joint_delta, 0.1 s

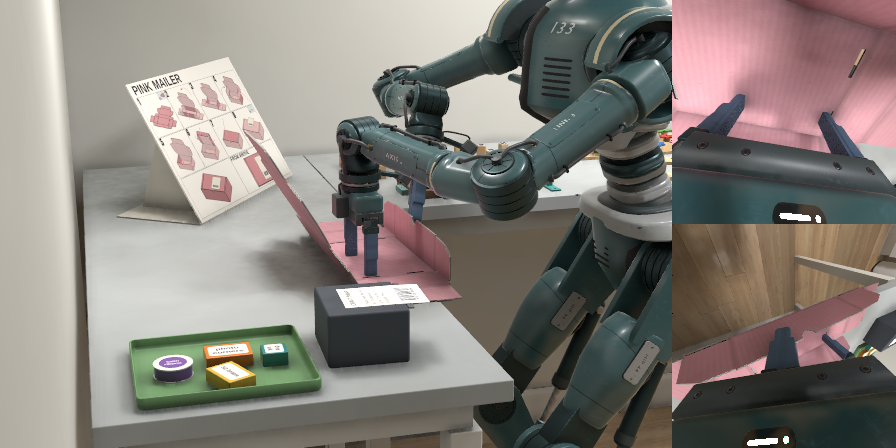R joints 58 43 -79 134 51 -72 84, 339 -43 862, 25 41 -88, -13 91 39, 0. L joints 60 16 -71 87 60 -98 65, 460 35 815, 0 0 -100, -2 100 0, 104. Torso joints 362. Base. Camera 927 1766 1384, -23 -93 -27, -97 24 -2

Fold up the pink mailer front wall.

R500503508450491541452500 L490500490490494512490501 T499 B500500500
